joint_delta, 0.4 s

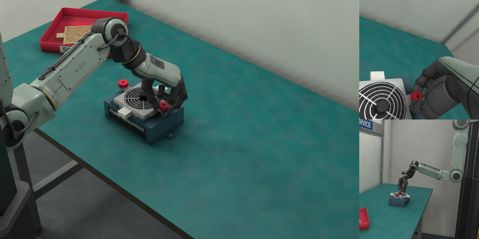R joints 25 -7 112 -27 -80 47, 434 -252 100, 0 0 -100, 29 -96 0, 18, tips 20 38 148, 31 75 150, 8 75 150, -13 52 67. Torso joints 834. Base. Camera -693 -530 992, 76 16 -63, 21 -98 1

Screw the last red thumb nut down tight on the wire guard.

R438596397390280840485t502516495i499492497m500492497r500500500 B500500500
